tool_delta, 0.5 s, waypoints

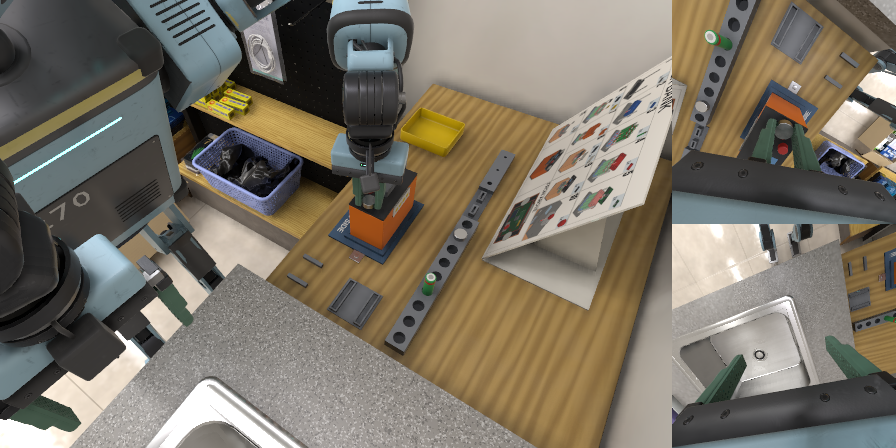R -209 363 124, 0 100 0, 65 0 76, 110. L 25 560 465, 0 100 0, -96 0 27, 23. Base. Camera 692, -5 80 59, 100 6 0

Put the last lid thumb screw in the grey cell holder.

R500500500 L501494482500500528489
